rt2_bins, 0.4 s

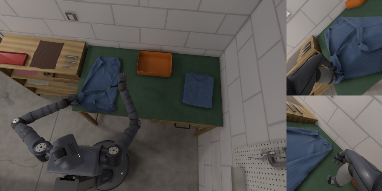R 725 -168 939, 21 4 -98, 95 21 21, 45, tips 15 17 124, 21 77 125, 4 77 125, -13 77 122, -28 80 109. L 529 223 859, 0 0 -100, -99 17 0, 0, tips 14 -39 125, 21 -52 126, 7 -52 126, -13 -47 121, -27 -49 109. Base. Camera 42 -410 2361, 36 2 -93, 7 -100 0

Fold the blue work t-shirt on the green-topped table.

0 128 128 128 128 128 128 135 128 128 128 128 128 128 128 128 128 128 128 128 128 128 128 131 98 157 128 128 106 255 128 128 128 128 128 128 128 128 128 128 128 128 128 128 128 128 128 128
